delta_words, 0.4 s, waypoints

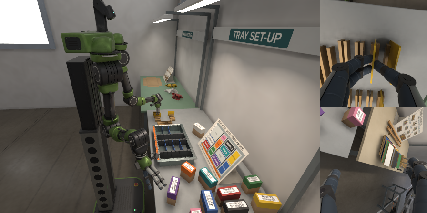R -8 656 486, 49 63 -60, 40 -77 -49, 126, tips 0 -75 146, 12 74 147, -12 74 147. L -12 879 1574, 1 100 0, -12 0 99, 0, tips 0 6 144, 12 -8 146, -12 -8 146. Base. Camera 1791, 1 45 89, 100 -2 0

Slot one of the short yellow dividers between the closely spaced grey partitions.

R near 1 tipaway 0t500500500i500500500m500500500 L up 50 near 2 tipaway 0t500476485i500519490m500519490 B500500500
